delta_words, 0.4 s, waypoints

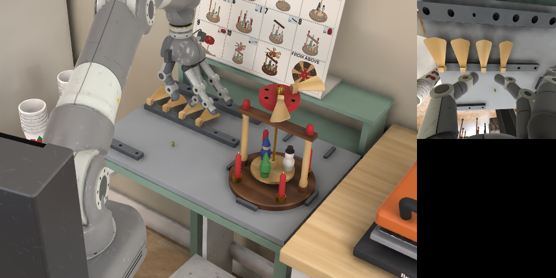R -51 991 1543, 3 100 -9, 81 -8 -58, 34, tips 0 -30 176, 30 123 159, 0 28 178, -30 119 162. Camera 1095, 1 59 81, 100 -2 0

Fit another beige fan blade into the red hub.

R left 3 down 19 away 3 tipaway 1 open 1t500500500i500502498m500500500r500502498
